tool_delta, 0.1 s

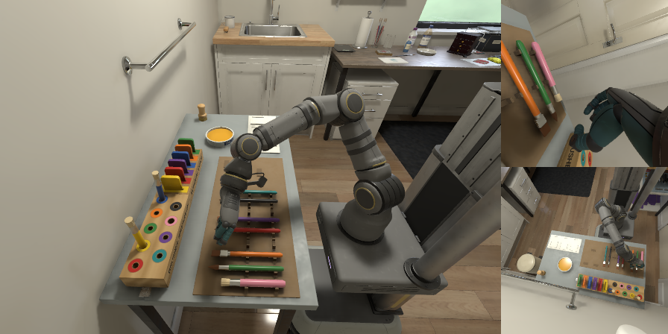R -69 483 301, -43 88 -20, 6 -19 -98, 13, tips 14 21 91, 14 56 91, 5 36 63. Base. Camera 577, 1 66 75, 100 -1 0

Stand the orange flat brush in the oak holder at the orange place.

R527501502498520504499t500500499i500500500m500500500
